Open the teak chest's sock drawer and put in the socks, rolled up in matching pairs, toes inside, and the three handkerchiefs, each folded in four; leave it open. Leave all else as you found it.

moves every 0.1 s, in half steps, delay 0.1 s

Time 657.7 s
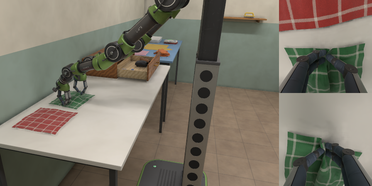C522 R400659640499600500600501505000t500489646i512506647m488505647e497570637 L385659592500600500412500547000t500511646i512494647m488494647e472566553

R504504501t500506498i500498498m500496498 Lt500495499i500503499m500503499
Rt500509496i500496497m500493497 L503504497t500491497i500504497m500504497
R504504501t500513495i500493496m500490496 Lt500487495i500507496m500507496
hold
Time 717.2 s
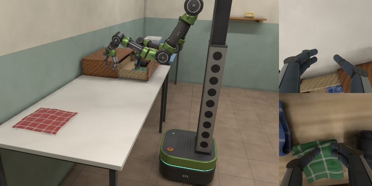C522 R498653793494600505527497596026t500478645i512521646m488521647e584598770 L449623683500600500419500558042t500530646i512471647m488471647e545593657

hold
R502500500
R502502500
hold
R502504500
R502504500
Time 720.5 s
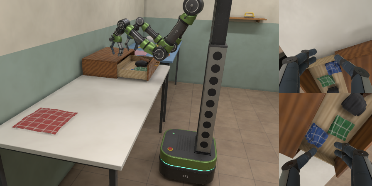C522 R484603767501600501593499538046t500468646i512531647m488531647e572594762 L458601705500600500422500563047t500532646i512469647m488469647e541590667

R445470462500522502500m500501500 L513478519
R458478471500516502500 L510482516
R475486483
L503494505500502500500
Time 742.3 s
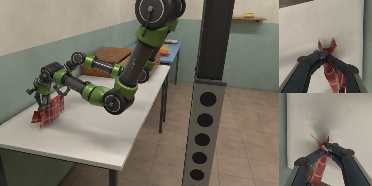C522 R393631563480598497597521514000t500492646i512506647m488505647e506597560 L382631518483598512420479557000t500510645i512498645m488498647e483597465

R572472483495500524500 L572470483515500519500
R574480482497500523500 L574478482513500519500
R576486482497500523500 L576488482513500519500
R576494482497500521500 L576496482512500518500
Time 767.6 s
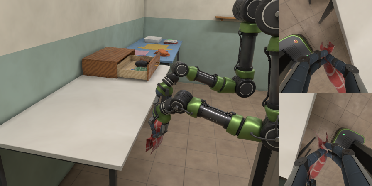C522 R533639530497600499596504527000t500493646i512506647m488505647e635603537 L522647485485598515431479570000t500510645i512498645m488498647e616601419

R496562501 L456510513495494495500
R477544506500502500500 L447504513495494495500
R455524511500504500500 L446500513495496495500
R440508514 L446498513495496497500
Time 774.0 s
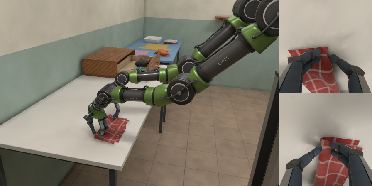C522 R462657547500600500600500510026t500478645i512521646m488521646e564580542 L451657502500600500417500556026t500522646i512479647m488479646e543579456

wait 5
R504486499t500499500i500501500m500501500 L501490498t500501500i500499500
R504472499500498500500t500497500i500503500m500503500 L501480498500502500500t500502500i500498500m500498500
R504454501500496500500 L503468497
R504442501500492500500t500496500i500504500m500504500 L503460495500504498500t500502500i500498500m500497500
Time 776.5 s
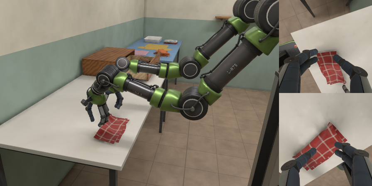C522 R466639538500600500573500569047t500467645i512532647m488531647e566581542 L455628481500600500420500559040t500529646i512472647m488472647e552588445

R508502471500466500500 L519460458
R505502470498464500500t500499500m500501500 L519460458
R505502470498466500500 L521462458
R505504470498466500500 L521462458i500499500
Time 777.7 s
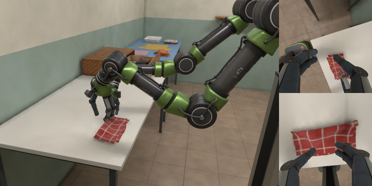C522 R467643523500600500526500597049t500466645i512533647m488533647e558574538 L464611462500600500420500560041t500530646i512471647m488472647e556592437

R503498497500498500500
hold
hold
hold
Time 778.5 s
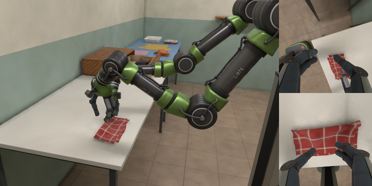C522 R468644522500600500523500597049t500466645i512533647m488533647e557574538 L464612462500600500420500560041t500530646i512471647m488472647e556592437

R502530500e496530501 L502528501e494532501
hold
hold
hold
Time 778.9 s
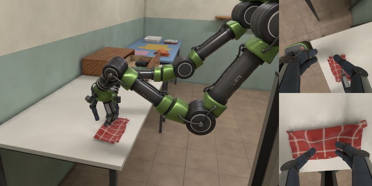C522 R467649522500600500523500597049t500466645i512533647m488533647e557580538 L464617462500600500420500560041t500530646i512471647m488472647e556598437

R504498501
L502500500
hold
hold
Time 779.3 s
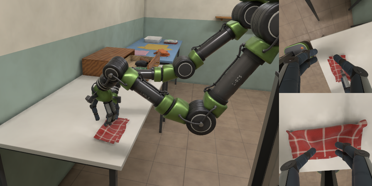C522 R468649522500600500523500597049t500466645i512533647m488533647e558580538 L465617462500600500420500560041t500530646i512471647m488472647e556598437

R502502500
R502508500
R502518500
R502526500
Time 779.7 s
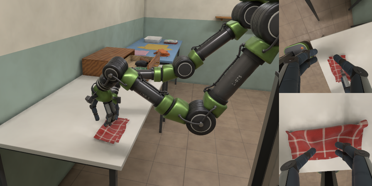C522 R467650522500600500523500597049t500466645i512533647m488533647e557580538 L464617462500600500420500560041t500530646i512471647m488472647e556598437

R500532500
R500532498
R500526498
R502520500
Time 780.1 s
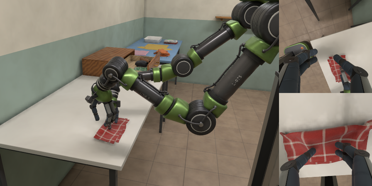C522 R467655522500600500523500597049t500466645i512533647m488533647e555578538 L464617462500600500420500560041t500530646i512471647m488472647e556598437

hold
R504504501
hold
hold
R504500499
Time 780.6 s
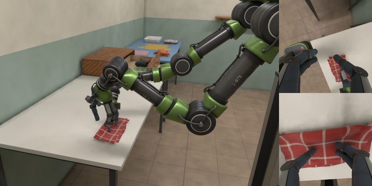C522 R467658522500600500523500597049t500466645i512533647m488533647e554576538 L464617462500600500420500560041t500530646i512471647m488472647e556598437

R502502500
R502504500
R502504501
R504504501
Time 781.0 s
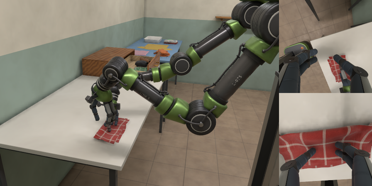C522 R467658522500600500523500597049t500466645i512533647m488533647e553576538 L464617462500600500420500560041t500530646i512471647m488472647e556598437

R506504501
R504504501t500505500i500495500m500495500
hold
R504504501
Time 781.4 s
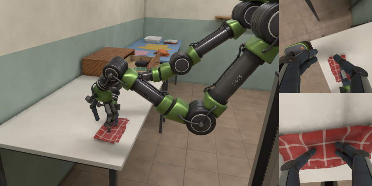C522 R467659522500600501523499597046t500468645i512531646m488531647e553575538 L465617462500600500420500560041t500530646i512471647m488472647e556598437

Rt500505500i500495500m500495500
R506504499t500505500i500495500m500495500
Ri500495500m500495500
R506502499t500505500i500495500m500495500
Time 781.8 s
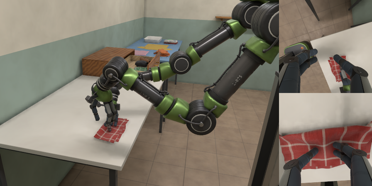C522 R466659522500600501523499597036t500473645i512527646m488527646e552574538 L465617462500600500420500560041t500530646i512471647m488472647e556598437

Rt500504500i500495500m500495500
Rt500504500m500495500
Rt500504500i500496500m500496500
R506504501t500504500i500496500m500496500
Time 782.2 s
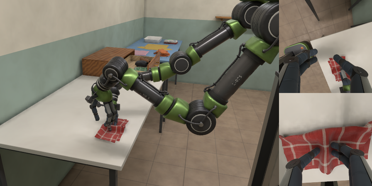C522 R466659522500600500523500597027t500478645i512522646m488522646e553575538 L464617462500600500420500560041t500530646i512471647m488472647e556598437

Rt500504500i500496500m500496500
Rt500504500i500496500m500496500
R506502501t500504500i500496500m500496500
Rt500504500i500496500m500496500
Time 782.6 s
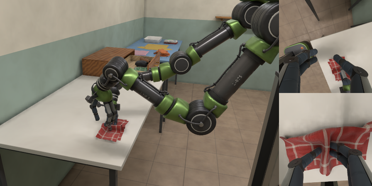C522 R466659522500600500523500597018t500482645i512518646m488517646e552574538 L465617462500600500420500560041t500530646i512471647m488472647e556598437

Rt500504500i500496500m500496500
Rt500504501i500496501m500496501
R506504501t500504501i500496501m500496501
Rt500504500i500496500m500496500
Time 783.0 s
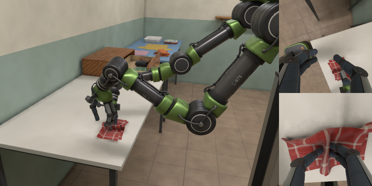C522 R466659522500600500523500597010t500487645i512514647m488513646e553575538 L464617462500600500420500560041t500530646i512471647m488472647e556598437

R506504501t500505500i500495500m500495500
Rt500505500i500495500m500495500
Rt500505500i500495500m500495500
Rt500505500i500495500m500495500
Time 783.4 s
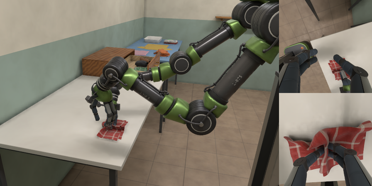C522 R466659522500600500523500597001t500491646i512509647m488509647e553575538 L465617462500600500420500560041t500530646i512471647m488472647e556598437

R506504501t500501500i500494500m500494500
R506504501i500494499m500493499
R506504501i500493499m500498499
Rt500506498i500496498m500496498
R506502499t500510496i500494497m500493497
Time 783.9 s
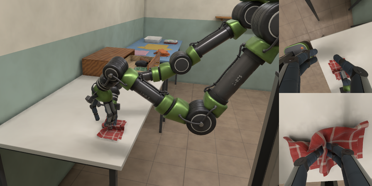C522 R466659522500600500523500597000t500490647i512506648m488507648e553575538 L465617462500600500420500560041t500530646i512471647m488472647e556598437

Rt500514494i500491496m500490496
Ri500490495m500489495
R506502501t500513494
Rt500513494
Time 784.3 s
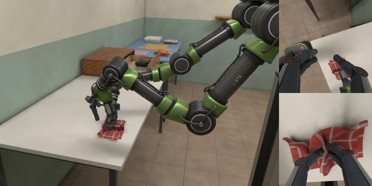C522 R466659522500600500523500597000t500492646i512505647m488506647e553575538 L464617462500600500420500560041t500530646i512471647m488472647e556598437

R506504501
hold
hold
R506502501
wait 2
R506504501
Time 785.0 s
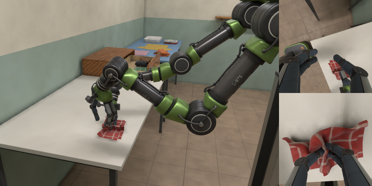C522 R466659522500600500523500597000t500492646i512505647m488506647e553575538 L464617462500600500420500560041t500530646i512471647m488472647e556598437

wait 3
R506502501
hold
R506504501
hold
hold
R506502501
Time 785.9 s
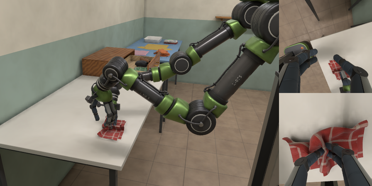C522 R466659522500600500523500597000t500492646i512505647m488506647e553575538 L465617462500600500420500560041t500530646i512471647m488472647e556598437

hold
R506504501
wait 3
R506494501
R506484501
R506468501
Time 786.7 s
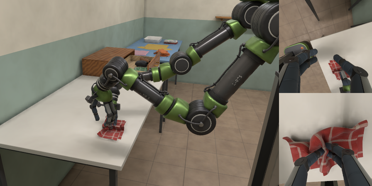C522 R467659522500600500523500597000t500492646i512505647m488506647e553575538 L464617462500600500420500560041t500530646i512471647m488472647e556598437

R506454499
R506440499
R508436498
R507430496
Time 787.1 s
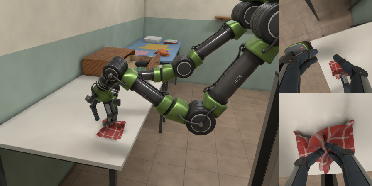C522 R467651522500600500523500597000t500492646i512505647m488506647e556579538 L464617462500600500420500560041t500530646i512471647m488472647e556598437

R509432496
R512432491
R515434486
R520438479
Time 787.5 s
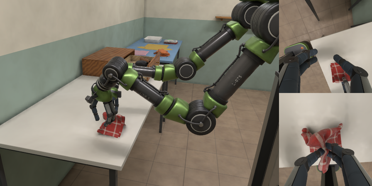C522 R468640521500600500523500597000t500492646i512505647m488506647e559582537 L464617462500600500420500560041t500530646i512471647m488472647e556598437

R522440472
R527444467
R528450462
R529454458
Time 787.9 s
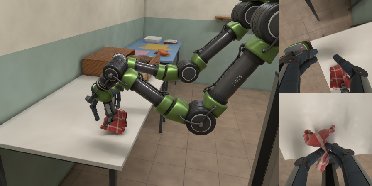C522 R472630516500600500523500597000t500492646i512505647m488506647e562584536 L464617462500600500420500560041t500530646i512471647m488472647e556598437

R530456456
R531462451
R531466447
R528472444
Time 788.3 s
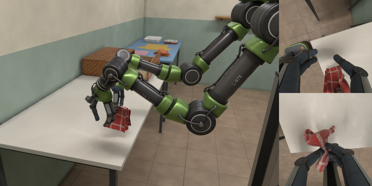C522 R476624509500600500523500597000t500492646i512505647m488506647e565587532 L464617462500600500420500560041t500530646i512471647m488472647e556598437

R527476442
R524482445
R523486449
R519490458
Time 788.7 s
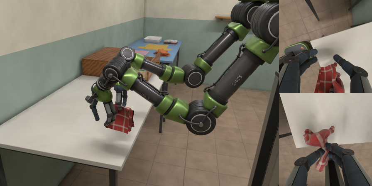C522 R480620499500600500523500597000t500492646i512505647m488506647e567588528 L464617462500600500420500560041t500530646i512471647m488472647e556598437

R515492468
R509496479
hold
hold
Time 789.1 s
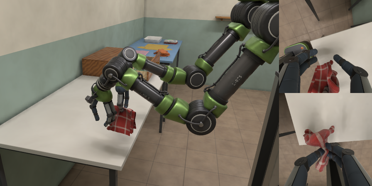C522 R482619494500600500523500597000t500492646i512505647m488506647e568589526 L464617462500600500420500560041t500530646i512471647m488472647e556598437

R502498501
hold
hold
hold
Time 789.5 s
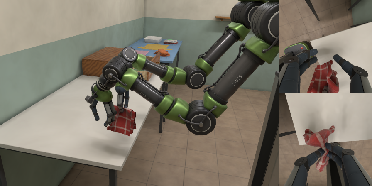C522 R482619494500600500523500597000t500492646i512505647m488506647e568589526 L464617462500600500420500560041t500530646i512471647m488472647e556598437

hold
R501498504
hold
hold
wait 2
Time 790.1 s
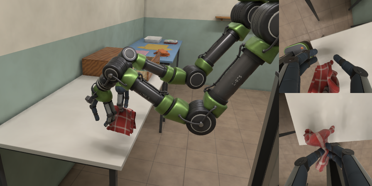C522 R482619494500600500523500597000t500492646i512505647m488506647e568589526 L464617462500600500420500560041t500530646i512471647m488472647e556598437

hold
B501497500
B502493500
B504487500
B506481500
B508475500
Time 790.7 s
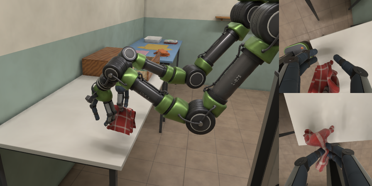C522 R482619496500600501523499597000t500492646i512505647m488506647e568589529 L464617464500600501420500560041t500530646i512471647m488472647e556598440

B509471500
B510466500
B511461500
B513456501
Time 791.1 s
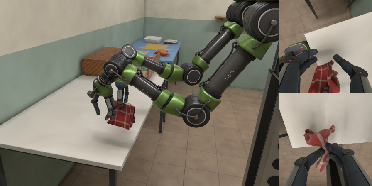C522 R481619509500600500523500597000t500492646i512505647m488506647e567589541 L463617477500600500420500560041t500530646i512471647m488472647e555598452

B515452501
B516448500
B517444500
B518441500
